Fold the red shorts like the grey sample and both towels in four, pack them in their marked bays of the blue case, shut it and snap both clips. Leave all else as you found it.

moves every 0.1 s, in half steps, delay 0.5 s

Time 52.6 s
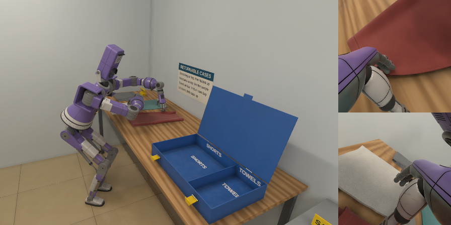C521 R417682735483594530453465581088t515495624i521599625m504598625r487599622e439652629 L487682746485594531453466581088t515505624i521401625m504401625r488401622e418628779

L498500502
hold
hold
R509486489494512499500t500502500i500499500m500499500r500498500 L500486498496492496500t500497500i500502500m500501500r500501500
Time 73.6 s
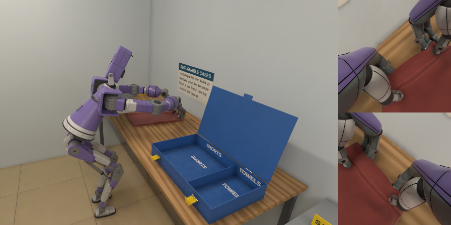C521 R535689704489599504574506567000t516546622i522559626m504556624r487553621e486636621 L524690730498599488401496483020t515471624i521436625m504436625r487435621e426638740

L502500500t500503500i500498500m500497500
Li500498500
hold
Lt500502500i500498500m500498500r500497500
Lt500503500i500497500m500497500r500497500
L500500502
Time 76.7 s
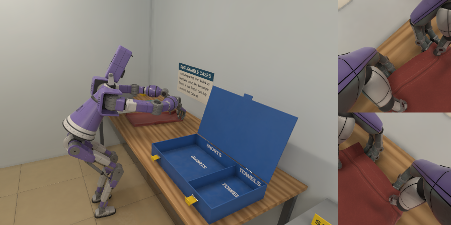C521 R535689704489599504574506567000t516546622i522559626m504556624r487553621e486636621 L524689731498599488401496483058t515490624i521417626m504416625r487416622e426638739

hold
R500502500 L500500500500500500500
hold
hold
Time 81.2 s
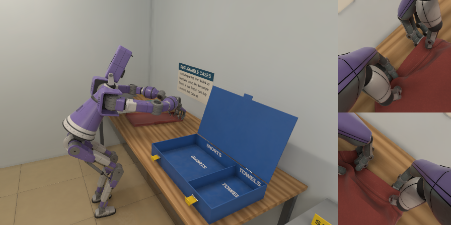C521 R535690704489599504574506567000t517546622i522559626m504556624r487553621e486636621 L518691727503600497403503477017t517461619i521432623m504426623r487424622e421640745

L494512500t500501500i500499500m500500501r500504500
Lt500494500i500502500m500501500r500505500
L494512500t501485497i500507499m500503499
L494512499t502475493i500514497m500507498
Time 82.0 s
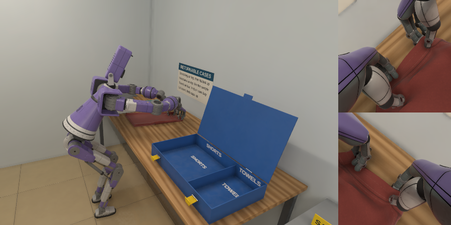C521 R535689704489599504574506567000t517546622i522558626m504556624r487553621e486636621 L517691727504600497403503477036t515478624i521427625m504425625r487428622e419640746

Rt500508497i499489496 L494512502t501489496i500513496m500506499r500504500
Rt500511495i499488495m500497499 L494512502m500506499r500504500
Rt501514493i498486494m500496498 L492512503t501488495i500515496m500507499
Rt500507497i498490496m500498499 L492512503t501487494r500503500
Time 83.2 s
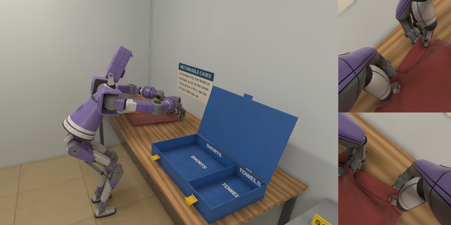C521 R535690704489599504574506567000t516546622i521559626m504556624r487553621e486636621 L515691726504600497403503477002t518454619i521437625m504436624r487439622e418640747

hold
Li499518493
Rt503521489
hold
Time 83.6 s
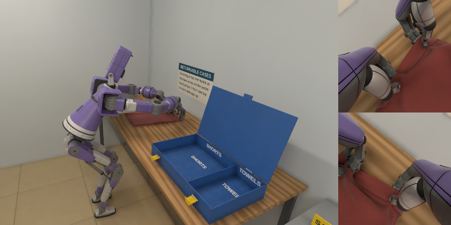C521 R535690704489599504574506567000t516547622i521559626m504555624r487553621e486636621 L515691726504600497403503478001t518453620i521437625m504436625r487441622e418640747

hold
R500480498501500494500r500499500 L494494499502498502500
R496460496505500490500e509478469 L492474495504498498500
R492450495507502489500e511472465 L491460493503500494500i499519493
R490450495507502487500 L490458495505500492500t501483492m501508497
R485452493507500487500 L488460495505500490500
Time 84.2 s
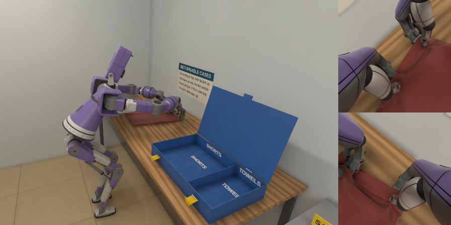C521 R535690704488599504574506567000t516547621i520559626m503555624r487553621e486636621 L515691726504600497403503478001t518453620i521438625m504436625r487442622e418640747

R483452491507500485500 L485462493505500488500r501501499
R481450490507500485500 L483466491505500488500i499519493
R479452490507500485500 L481468492507500489500t501483491
R477456488507500487500 L479470492507500489500m500508497r500501500
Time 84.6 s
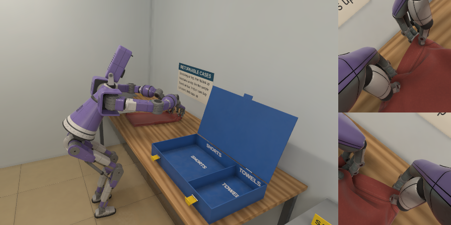C521 R534682704495600507575499567000t516547621i520559626m503555624r487552621e487633616 L513685725507600499403507477000t517453620i521438625m504438625r487442622e417638748

R477458488507500485500 L477472490505500488500
R475458486509500485500 L475474488505500486500t501482491i500520492
R473460484509500483500e501486466 L473474488507498485500e477494514
R471464484509500483500 L473476488509498485500r500501500
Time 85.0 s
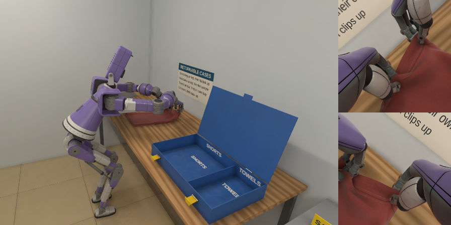C521 R530672703506599512574487566000t516547621i520559626m503555624r487552621e489629608 L511677723516599503404516478000t517453620i520438626m504439625r488443621e413637751

R466464483509500483500 L469478487509500485500m501508497
R464466481507500485500 L467480485507500485500
R466468481507500485500 L469482487507500487500
R479480488 L479488492505500492500
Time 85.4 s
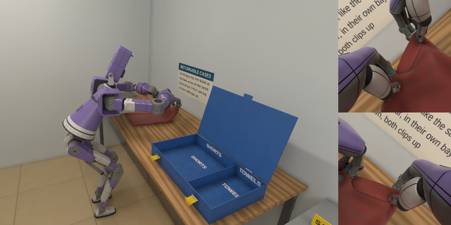C521 R525663700517597518572475565000t516547621i520559626m503555624r487552621e489627601 L506671721526596508406527479000t517453620i521438626m504439625r488444622e408636754

R494492495
hold
hold
hold
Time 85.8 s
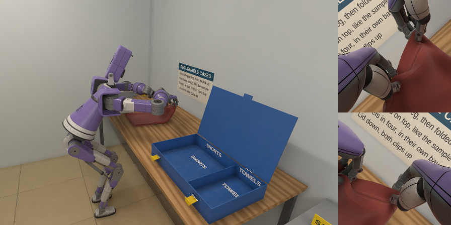C521 R519656697528593523568463564000t516547621i520559626m503555624r487552621e489626595 L500665718537592513410539480000t518453620i522438626m504440625r488444622e404636757

hold
hold
hold
B498500500
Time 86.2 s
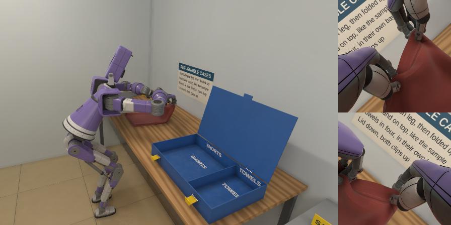C521 R517655696530592524567461563000t516547621i520559626m503555624r487552621e489626593 L499664717539591515411542481000t518453620i522438626m505440625r488444622e402637758

B490500500
B477500500
B465500500
L494498499 B453500501
B444500501
B438500501
B435500501
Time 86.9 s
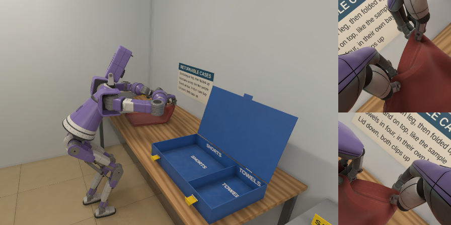C521 R516655696530592524567461563000t516547621i520559626m503555624r487552621e487626592 L498665717539591514411541481000t518453620i522438626m505440625r488444622e401637757

B434500501
B435500501
B439500501
B446500501
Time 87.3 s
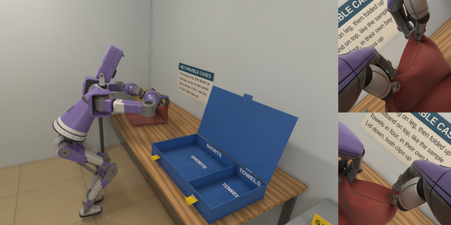C521 R499655688530592524567461564000t516547621i520559626m503555624r487552621e471626584 L481664709539591515411541481000t518453620i522438626m505440625r488444622e384637749

B455500501
B466500501
B478500500
B490500500
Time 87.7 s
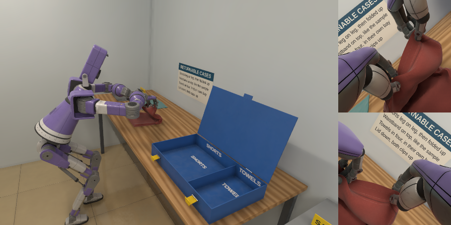C521 R474655676530592524567461564000t516547621i520559626m503555624r487552621e446626572 L456664697539591515411542481000t518453620i522438626m505440625r488444622e359637737

hold
hold
hold
hold
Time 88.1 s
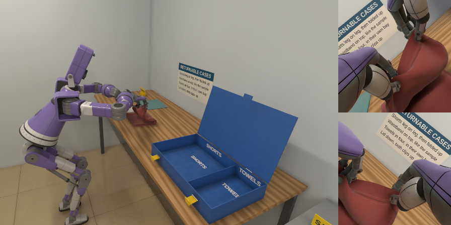C521 R455654667530592525566461564000t516547621i520559626m503555624r487552621e428626564 L437664688539591515411542481000t518453620i522438626m505440625r488444622e341637728

hold
hold
R488510495502500498500 L496508496502500498500
R475518488503500494500 L491514493503500494500
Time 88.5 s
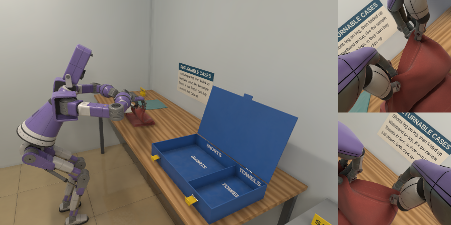C521 R453655667530592525566461564000t516547621i520559626m503555624r487552621e426626563 L435664688539591515411542481000t518453620i522438626m505440625r488444622e338637727

R471524484503500494500 L489518491503500494500
R471526486503500494500t502515493i500485494m501496498 L489516493503500494500
R471528488503500494500t501507498i501489497m501499500 L489518493503500494500
R471528488503500492500t501506498i500490497 L489518493503500492500
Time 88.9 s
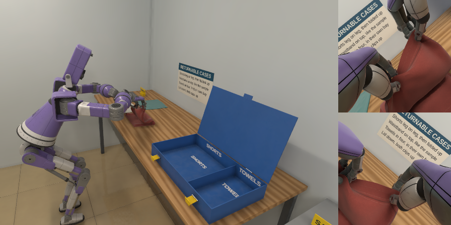C521 R453655666530592525566461564000t516547621i520559626m503555624r487552621e426626563 L435664688539591515411542481000t518453620i522438626m505440625r488444622e338637727

R473526488503500492500 L491518493503500492500i498520492
R473528488503500494500t500507497i499489496m500498499e495520492 L491518493503500494500t501482491
R475528490503500494500e496518494 L492520495503500494500
R475532490501500494500e496522494 L490520495503500492500
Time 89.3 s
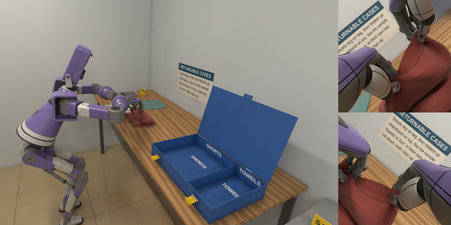C521 R448659664534590527565457563000t516547621i520559626m503555624r487552621e425630560 L433667686543589517413546481000t518453620i522438626m505440625r488444622e337640727

R479530490503500494500e495522490 L490520495503500492500r500501500
R477532490503500494500e493528493 L492520495503500494500
R479530490503500492500e494528495 L492522495503500494500
R479534490503500492500 L492522495503500492500i498521492
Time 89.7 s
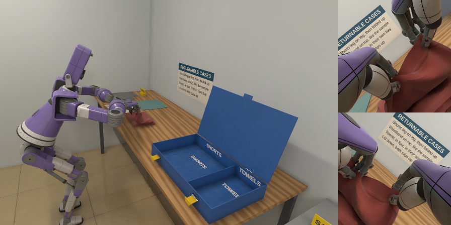C521 R442664661540587529562451561000t516547622i521559626m504556624r487552621e425635558 L431671685548586519416551483000t518453620i522438626m505440625r488444622e335644727

R479534492503500492500 L492524497503500492500
R479534492503500494500 L494522497503500492500
R481534492503500494500 L494524497503500494500m500508496
R483534491503500492500 L492524497503500494500e492514497
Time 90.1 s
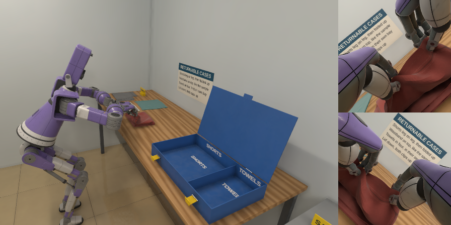C521 R438671659544584531560447560000t516546622i521559626m504556624r487552621e423640556 L429675684552582522419556484000t518452620i522438626m505440625r488445622e333648726

R483538493503500492500 L492526497503500492500e494514495
R485536493503500494500 L494524499503500492500
R490524495 L496516498
R496508498500500498500
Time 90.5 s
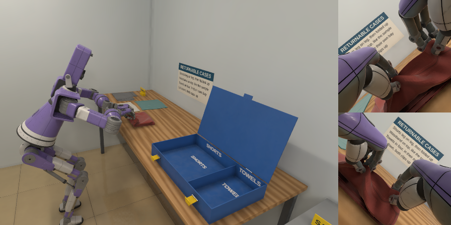C521 R433678657548581533556442559000t516546622i521559626m504556624r487552621e422647555 L428680683557579524422561486000t518453620i522438626m505440625r488445622e331652726

hold
hold
hold
hold
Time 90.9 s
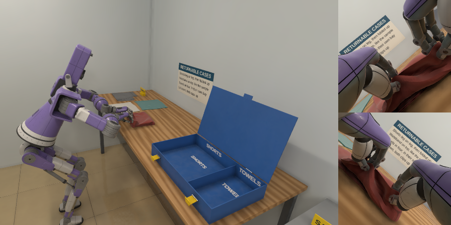C521 R430685656553577536553437557000t516546622i521559626m504556624r487552621e419653554 L426685682561575525425565487000t518453620i522438626m504440625r488445622e330656725

R502500500
hold
R502500500
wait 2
Lt500484493i498519493m500507497
Lt500488495i498517494m500506498
L500498500t499492497i498514495m500504498
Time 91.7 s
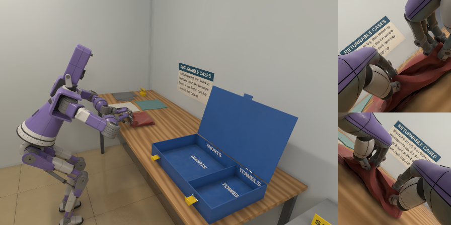C521 R430686656553577536553437557000t516546622i521559626m504556624r487552621e419654554 L426685682562574526426566488000t518453620i522438626m504440625r488445622e329656725

Lt499494498i498513496r500501500
Lt499498499i499511497m500503499r500499500
R500498500 Lt498507502i499505498m500501500r500496500
L500500500t498511502i500500499m500499500r500494500
L500498500t499511502m500498500r500494500
Lt499510502m500498501
Lt500508501i500497500m500498500r500496500
R500500498 Lt500506500m500499500r500496500
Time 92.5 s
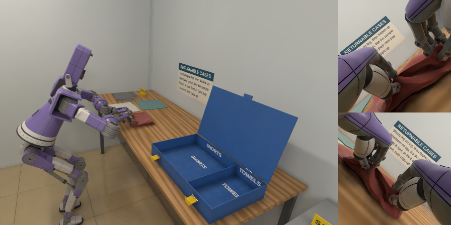C521 R430686656553577536553437557000t516546622i521559626m504556624r487552621e419654554 L426685682562574526426566488000t517455622i521440626m504441625r488445622e329656725

R498500498 L500500498t500503500i500497500m500498500r500496500
L498500498t500500499r500498500
Lt500501500i500497500m500496500r500498500
R498500500 L498500500t501500500r500499500
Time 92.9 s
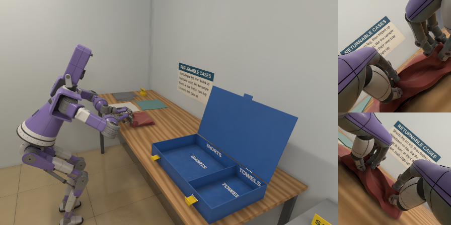C521 R430686656553577536553437557000t516546622i521559626m504556624r487552621e419653554 L426685682562574526426566487012t515467624i521440625m504439625r488439622e329656725

R498500498 L498500498t500502500i500497500m500495500r500498500
R498500498 L498500498m500498500
R498500498 L498500498t500503500i500497500m500497500r500498500
L496500498
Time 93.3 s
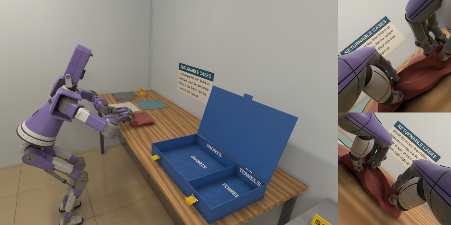C521 R429686656553577536553437557000t516546622i521559626m504556624r487552621e419654554 L426685682562574525426566487019t515472624i521437625m504437625r488435622e329656725

R498500498 L496500498t500503500i500496500m500497500r500497500
R496500498 L496500498
R496502498 L494500497t500503500i500497500m500497500r500497500
R492502495502500498500e500500500 L481500492
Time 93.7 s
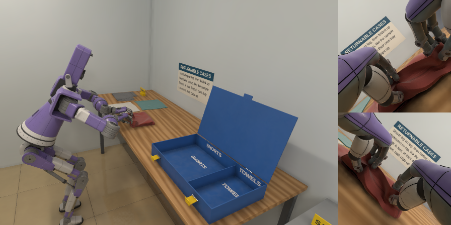C521 R429686655553577536553437557000t516546622i521559626m504556624r487552621e419654554 L425685682562574526426566487024t515473624i521434625m504433625r488433622e329656725

R485502491504500496500 L466500483t500503500i500497500m500497500r500498500
R479502490503500494500 L454502478
R479506490503500492500 L448502474e484508499
R479506492503500494500 L448502476e486508499
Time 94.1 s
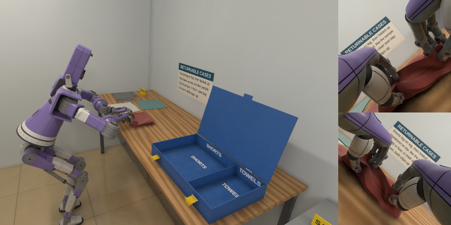C521 R429686655553577536553437557000t516546622i521559626m504556624r487552621e418654554 L425685681562574526426566487030t515476624i521431625m504430625r487430622e329656725

R481506492501500494500 L450500478e486510499
R481506492501500494500 L452500478e486514497
R483506491504500496500 L456500478e488512495
R490504495502500498500 L471500486e492508497
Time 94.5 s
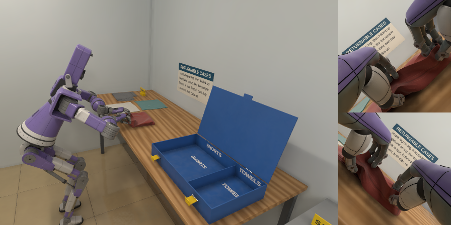C521 R426686654555575537551435556000t516546622i521559626m504556624r487552621e418655553 L418685678562574525426566487035t515478624i521428625m504427625r487427622e326658725

R496502498
hold
hold
L504498502495500512500
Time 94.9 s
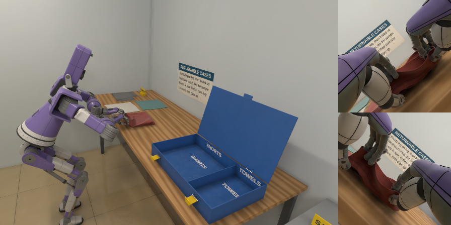C521 R422687652559571538547431555000t516546622i521559626m504556624r487552621e416658553 L408685673562574525426566487036t515479624i521427625m504427625r487427622e323660725

L508496505488500525500
L508494505486500529500
L508492505486500529500
L511490507485500531500e523462510
